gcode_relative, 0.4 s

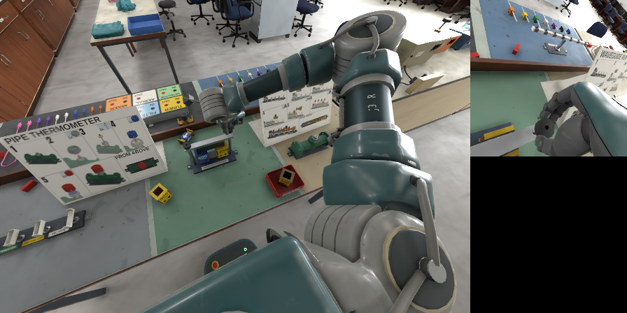R 519 -185 188, 0 0 -100, 67 -74 0, 22, tips 15 27 124, 24 63 125, 6 64 125, -10 43 56, -22 42 51. Base. Head -24 57. Camera 117 -32 653, 49 -22 -84, -41 -91 0

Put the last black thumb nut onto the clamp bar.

G91 G1 X-0.3 Y0.4 Z-8.4 A0.0 B0.0 C0.0 S7.0
